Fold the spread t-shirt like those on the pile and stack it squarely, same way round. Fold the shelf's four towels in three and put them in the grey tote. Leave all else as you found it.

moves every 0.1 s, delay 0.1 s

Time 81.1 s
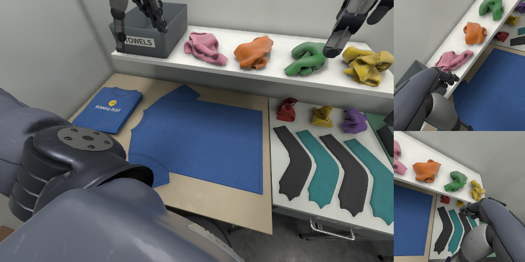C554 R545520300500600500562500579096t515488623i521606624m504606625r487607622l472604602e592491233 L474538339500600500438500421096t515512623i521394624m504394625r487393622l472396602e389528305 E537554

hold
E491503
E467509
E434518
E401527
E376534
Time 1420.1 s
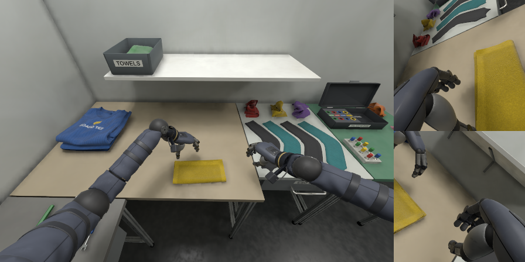C543 R562634348486594532462465585026t515526625i521567625m504567625r487568621l472570609e633583255 L492647366500600500411500454085t515503624i521403625m504403625r487403621l473403606e427614293 E500543

R503497492 L507506491500509500500
R503497492501500500500 L506506491500509500500
R503498492 L506506491500509500500
R503498491 L506507491500509500500
R504497491501500501500 L506507491500509500500
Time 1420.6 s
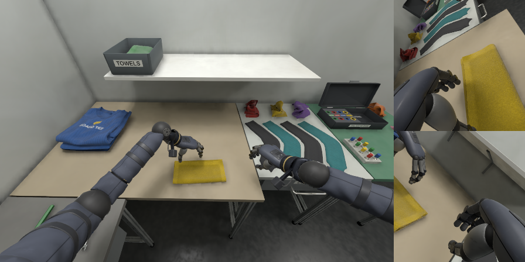C543 R563633343485593533462463585026t515526625i521567625m504567625r487568621l472570609e635580251 L495650362501600501405501470085t515503624i521403625m504403625r487403621l473402606e428614292 E500543

R504497490 L507508490500509500500
R504497489 L507509489500509500500
R505496489501501500500 L506510489500509500500
R505496488 L506511490500509499500
R504497485501500501500 L505512492500509499500
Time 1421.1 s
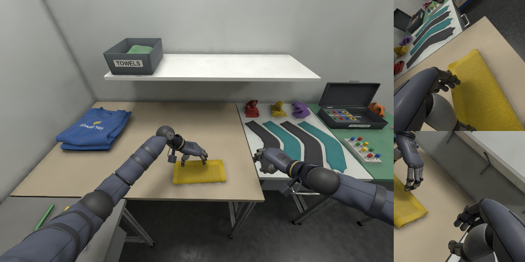C543 R566631338484592535463462584026t515526625i521567625m504567625r487568621l472570609e637575246 L499655356501600501401501487085t515503624i521403625m504403625r487403621l473402606e430615292 E500543

R504496484502499501500 L504513494500507500500
R505496482 L502514497500504500500
R505497482501500501500 L501514498
R503497485 L500512499
R502499490501500500500 L500508499
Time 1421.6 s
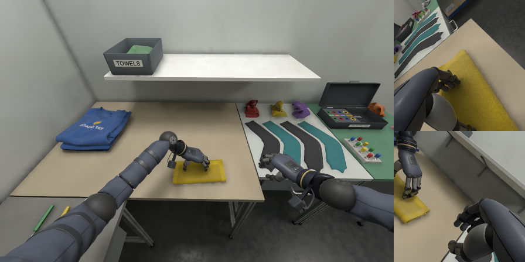C543 R568629329483591537463459583026t515526625i521567625m504567625r487568621l472570609e639566239 L501662354502600501400502498085t515503624i521403625m504403625r487403621l473402606e432617291 E500543

R501499495 L500505499
hold
hold
L499504499
L498503499499498501500t501499500
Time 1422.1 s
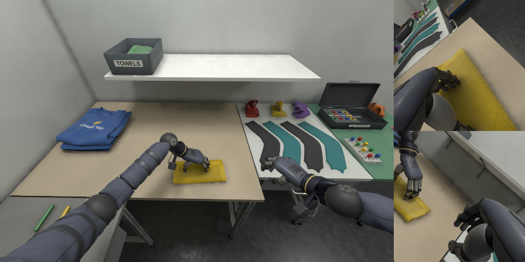C543 R568628327483591538463458583026t515526625i521567625m504567625r487568621l472570609e640562239 L501663354502600501400502497085t514504624i521404625m504403625r487403621l473402606e432617291 E500543

L497503498499496501500
L496503497499493500500
L494503496500490500500t502500501
L492503495500488500500m500501501
L491503494500486500500
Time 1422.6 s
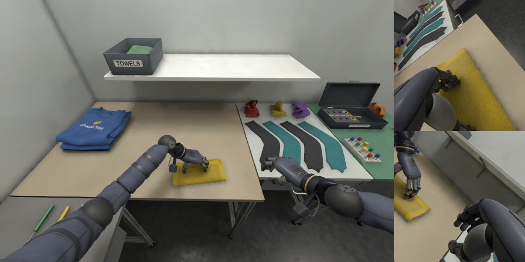C543 R568628327483591538463458583026t515526625i521567625m504567625r487568621l472570609e640562238 L499663352502600501401502486085t514502624i521403625m504402625r487403621l473402606e430619288 E500543

L491503494499485500500t503501500i501500500
L492503494499485500500t503502500m499502500
L492503494499486501500t502500500i500503501m500501500r500505500l500504502
L492503494500486501500t501494501i500505501m500502500
L492503494500485500500t501490501i499507501m500502500
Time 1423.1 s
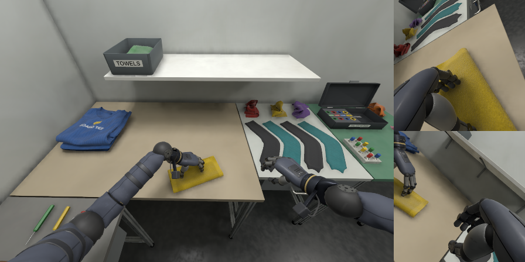C543 R568628327483591538463458583026t515526625i521567625m504567625r487568621l472570609e640562238 L496663350501600501408501461084t515502625i521404626m504403626r487405621l472404607e425623281 E500543

L491503494500485500500
L491503494499485500500t501495500m500502500r500502500l500501500
L492503494499485500500t501500500i500502500r500502500l500502501
L492504494500486500500t501503500r500503500
L492504494500486500500t501504500r500503500l500502501
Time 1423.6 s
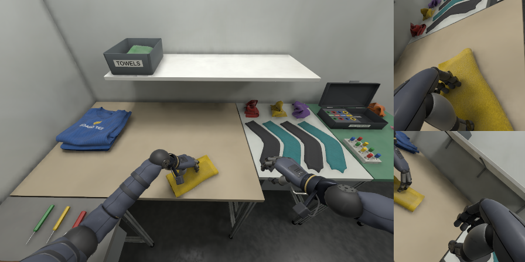C543 R568628327483591538463458583026t515526625i521567625m504567625r487568621l472570609e640562238 L492663347501600501420502440071t514493626i521408626m504405625r487408621l473407608e422627273 E500543

L492503494499485500500t502505499
L492503494499485500500i500500499
L492503494500486501500t502504499
L492503494500486501500r500501500l500501500
L492503494500485500500t501501500i500501500m500502500r500502500l500502500
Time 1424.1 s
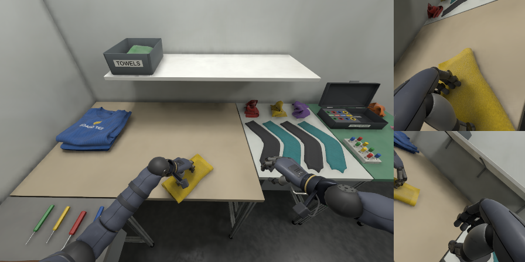C543 R568628327483591538463458583026t515526625i521567625m504567625r487568621l472570609e640562238 L489663344501600502437502422075t514497625i521408625m504405625r487411621l473409609e423631265 E500543

L492503494499485500500
L492503494499485500500
L492503495500485500500
L492503494500486500500i500501500
L492503494500486501500r500501500
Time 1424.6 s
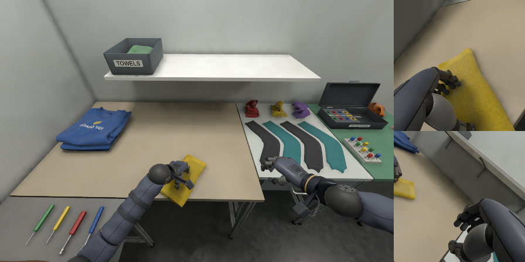C543 R568628327483591538463458583026t515526625i521567625m504567625r487568621l472570609e640562238 L485663342501600502463502407075t514497625i521409625m505406625r487413621l473411609e426634258 E500543

L492503494499485501500
L492503494499485500500m499502500
L493502495500487500500e501502493
L493503495500488500500e494499498
L494503497500491500500i500501500m500501500e496499499
